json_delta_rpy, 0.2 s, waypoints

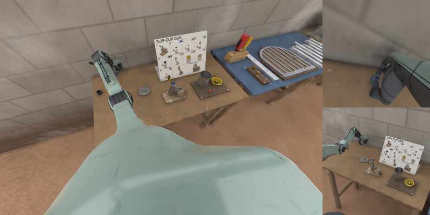R 879 66 39, 0 0 -100, 85 -53 0, 8, tips 22 36 129, 24 73 131, 8 54 76, -13 51 68. Base. Camera 92 -24 684, 46 -18 -87, -36 -93 0

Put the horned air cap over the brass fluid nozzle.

{"arm": {"position": {"x": 0.2, "y": 0.4, "z": 51.9}, "grip": 0.00, "thumb": {"thumb_x": 0.1, "thumb_y": 3.2, "thumb_z": -1.3}, "index": {"index_x": 0.8, "index_y": -4.9, "index_z": -2.1}, "middle": {"middle_x": 0.0, "middle_y": 0.0, "middle_z": -0.1}, "ring": {"ring_x": 0.0, "ring_y": 0.0, "ring_z": -0.1}}}
